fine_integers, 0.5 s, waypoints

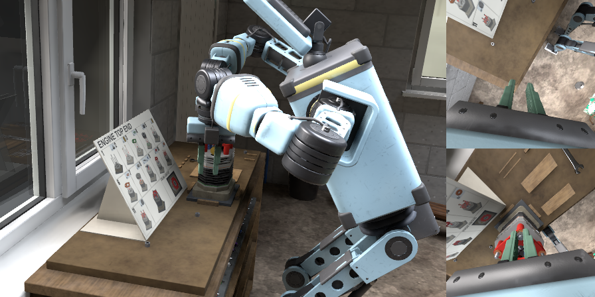R 450 -96 232, 0 0 -100, -50 -86 0, 12. L 349 391 273, 2 -4 -100, -97 -26 -1, 24. Base. Camera 128 1473 665, 16 -94 -29, -98 -19 7
44978,-9636,23156,30325,-8198,-44,1191,34869,39129,27253,24739,-18985,617,2371,0,0,0

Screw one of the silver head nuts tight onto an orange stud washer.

44909,-9677,23253,25445,-18338,-34,2692,34943,39055,27349,24742,-18984,616,2371,0,36,-2
